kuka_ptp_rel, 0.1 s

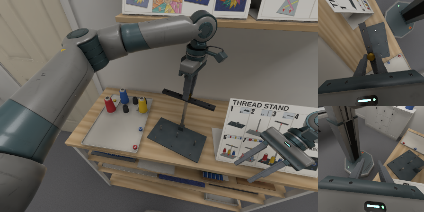R joints 95 80 -114 125 -48 65 -91, 332 -270 146, -35 69 -64, 89 45 0, 49. L joints 96 6 -83 87 96 -98 -39, 582 -70 261, 0 0 -100, -86 51 0, 29. Torso joints 744. Base. Head 6 45. Camera 136 6 631, 70 7 -71, 10 -99 0

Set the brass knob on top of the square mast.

L: PTP_REL {A1 -0.31, A2 -0.08, A3 0.43, A4 -0.08, A5 -0.34, A6 -0.41, A7 -11.22}
L: GRIP(1.4)
